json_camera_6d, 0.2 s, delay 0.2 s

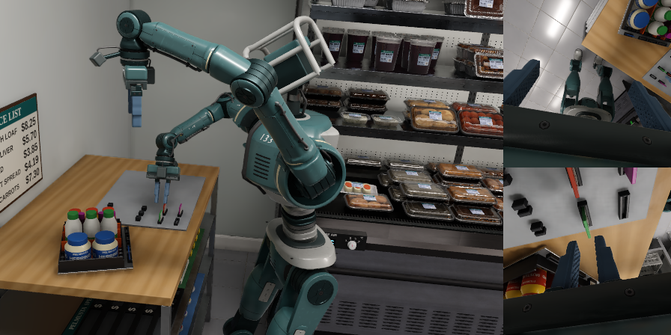R -319 114 1817, -8 99 -7, 100 8 -2, 20. L -277 -125 1225, -8 93 35, -28 -36 89, 110. Base. Camera 850, 7 -93 -35
{"right": {"position": [-0.319, 0.114, 1.817], "rotation": [0.013, 0.067, 0.998, 0.996, 0.084, -0.019], "gripper": 0.020}, "left": {"position": [-0.277, -0.125, 1.225], "rotation": [-0.957, 0.031, -0.289, -0.281, -0.355, 0.891], "gripper": 0.110}, "base": [0.000, 0.000, 0.000]}

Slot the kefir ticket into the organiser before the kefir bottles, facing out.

{"right": {"position": [-0.319, 0.144, 1.832], "rotation": [0.022, 0.069, 0.997, 0.996, 0.087, -0.028], "gripper": 0.002}, "left": {"position": [-0.278, -0.125, 1.225], "rotation": [-0.957, 0.031, -0.289, -0.281, -0.355, 0.892], "gripper": 0.110}, "base": [0.000, 0.000, 0.000]}
